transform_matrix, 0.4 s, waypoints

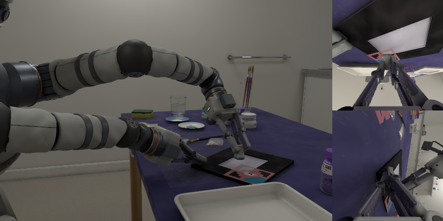R 451 355 26, 38 81 -45, 19 41 89, 0. L 545 408 65, 58 -41 -70, 58 81 0, 13. Camera 776 -307 300, -53 83 -19, 84 54 0
right matrix: -0.906 0.190 0.377 0.451 0.422 0.409 0.809 0.355 0.000 0.893 -0.451 0.026; gripper: 0.000
left matrix: -0.573 0.582 0.577 0.545 0.410 0.813 -0.413 0.408 -0.710 0.000 -0.705 0.065; gripper: 0.013

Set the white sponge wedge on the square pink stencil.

right matrix: -0.907 0.193 0.376 0.451 0.422 0.413 0.807 0.355 0.000 0.890 -0.455 0.024
left matrix: -0.471 0.737 0.484 0.587 0.513 0.676 -0.529 0.365 -0.717 -0.001 -0.697 0.062
